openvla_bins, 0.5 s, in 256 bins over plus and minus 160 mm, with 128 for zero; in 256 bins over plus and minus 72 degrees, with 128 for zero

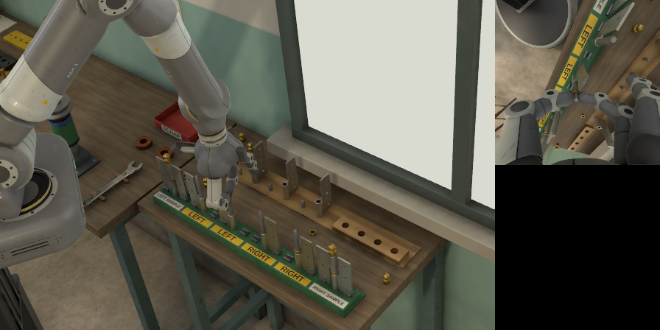R -44 69 1825, 15 72 68, 30 -69 66, 8, tips 0 -19 158, 30 94 176, 0 12 161, -30 95 176. Camera 1365, -14 -74 -65

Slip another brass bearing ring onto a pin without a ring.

132 150 147 128 128 128 0 128 128 128 128 128 128 128 128 128 128 128 128
